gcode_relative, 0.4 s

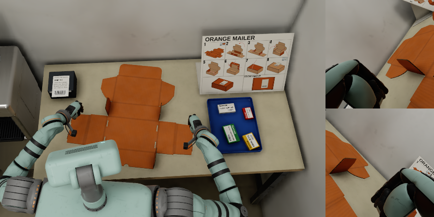R 478 -298 105, 31 15 -94, 92 21 34, 0, tips 17 37 68, 15 40 104, 5 37 63. L 504 184 107, 31 -16 -94, -88 31 -35, 0, tips 17 -37 67, 15 -40 104, 5 -37 63. Base. Camera -238 -185 1572, 47 1 -88, 6 -100 3

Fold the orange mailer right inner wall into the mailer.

T1 G91 G1 X-21.1 Y-36.5 Z-35.3 A-3.6 B-1.1 C-1.4 S0.0
T2 G91 G1 X-23.9 Y71.0 Z-37.2 A2.0 B-0.4 C3.2 S0.0
